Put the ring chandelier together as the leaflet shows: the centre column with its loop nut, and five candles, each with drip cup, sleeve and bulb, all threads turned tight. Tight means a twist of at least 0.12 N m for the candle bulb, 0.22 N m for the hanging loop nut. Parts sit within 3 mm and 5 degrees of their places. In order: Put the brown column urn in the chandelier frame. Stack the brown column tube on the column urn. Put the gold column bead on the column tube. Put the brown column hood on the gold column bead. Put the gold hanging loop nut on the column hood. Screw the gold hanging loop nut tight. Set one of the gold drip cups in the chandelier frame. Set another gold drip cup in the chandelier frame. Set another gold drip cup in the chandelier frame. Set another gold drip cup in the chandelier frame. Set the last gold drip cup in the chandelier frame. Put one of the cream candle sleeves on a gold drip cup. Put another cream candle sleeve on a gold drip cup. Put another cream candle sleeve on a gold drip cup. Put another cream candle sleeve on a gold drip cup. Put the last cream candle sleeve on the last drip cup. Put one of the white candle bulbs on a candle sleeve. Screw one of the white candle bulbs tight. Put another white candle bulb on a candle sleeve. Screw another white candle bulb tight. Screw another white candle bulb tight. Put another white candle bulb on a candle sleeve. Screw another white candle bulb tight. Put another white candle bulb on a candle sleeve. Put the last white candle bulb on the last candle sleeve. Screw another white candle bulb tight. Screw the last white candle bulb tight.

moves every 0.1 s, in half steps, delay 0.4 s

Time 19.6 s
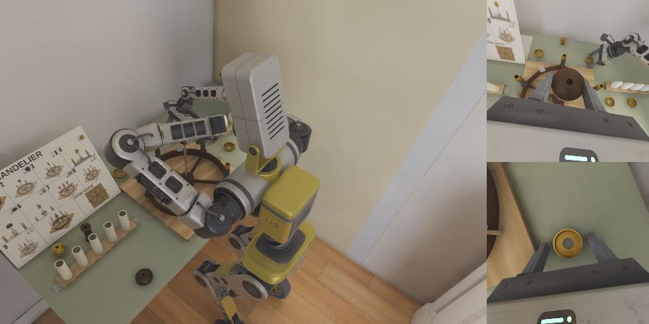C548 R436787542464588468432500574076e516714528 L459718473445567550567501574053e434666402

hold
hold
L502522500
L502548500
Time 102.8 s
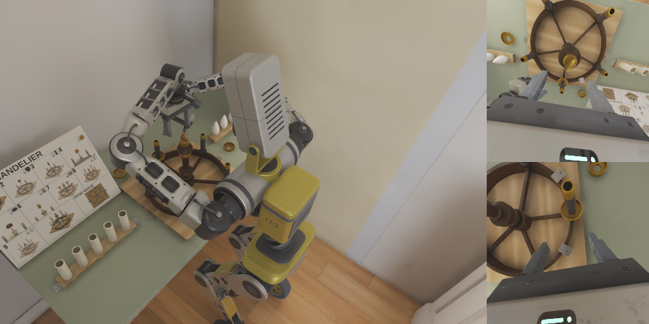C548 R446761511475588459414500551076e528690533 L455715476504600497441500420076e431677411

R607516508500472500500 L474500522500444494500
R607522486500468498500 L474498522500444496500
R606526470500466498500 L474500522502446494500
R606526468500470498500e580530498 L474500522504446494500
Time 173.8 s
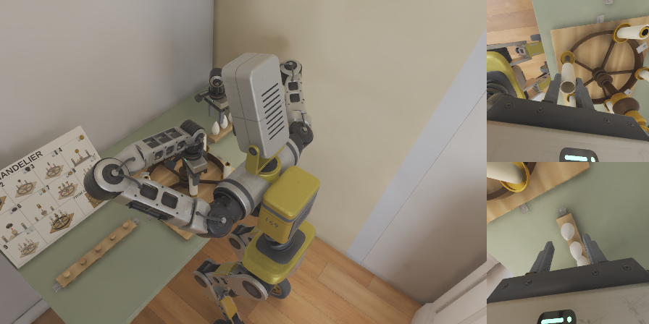C548 R486760544500600500432500573056e557691540 L473733434500600500446500584027e430665377

R500522500 L500504498
R500548500 L500508498
R500566500 L500514500
R500570500 L500518500500508498500
R500560500e488516503 L500512500500546498500e492512505
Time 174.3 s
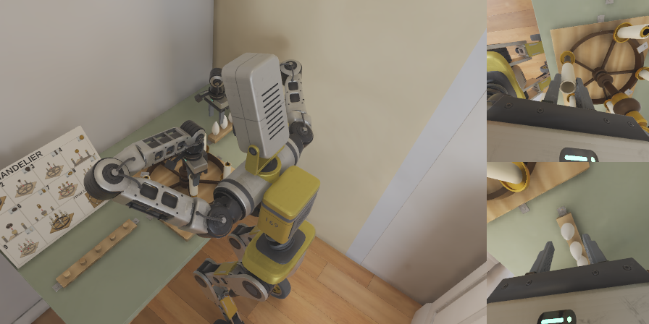C548 R486760544500600500432500573056e557691540 L473733434500600500446500584027e430665377

R500542500 L498504500500578500500
R500520500 L500502500500558500500
hold
hold
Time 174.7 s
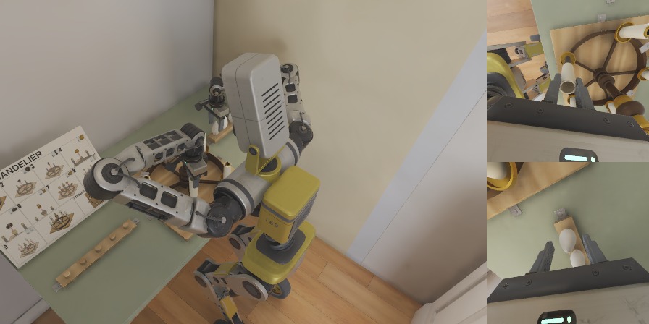C548 R486773544501600500432500573056e555696541 L473736433500600500448500585027e429667377

L500498500500500502500
hold
L500504500500500500500
L500526500
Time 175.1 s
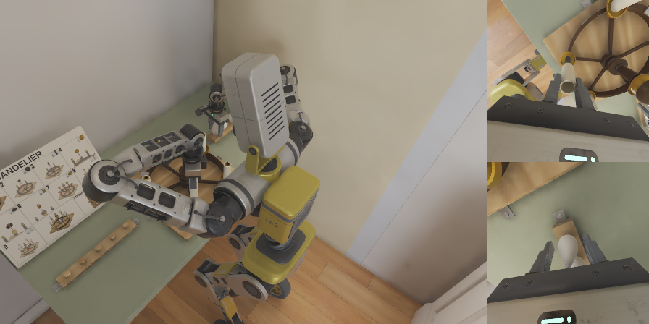C548 R486778544500600500432500573056e554698541 L473737433501600500484500599027e427669378

L500552500
L500572500
L500578500
L500564500
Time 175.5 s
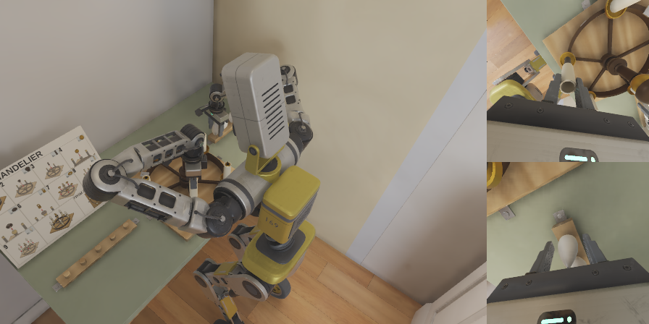C548 R486778544500600500432500573056e554698541 L473737433500600500484500599027e427669379

L500544500
L500522498
L500506500
hold
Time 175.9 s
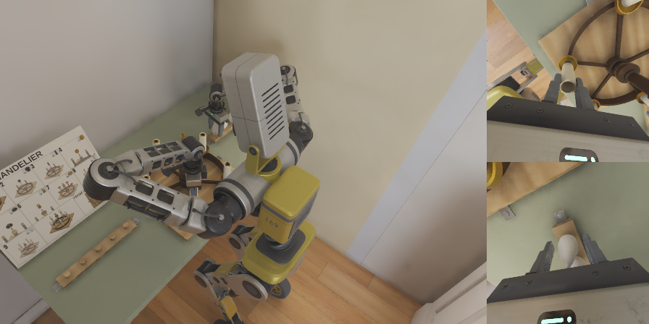C548 R486778544500600500432500573056e554698541 L473751433500600500484501599027e425675384

hold
R500500500498500500460
R500500500498500500460
R500500500500500500460
R500500500500500500490
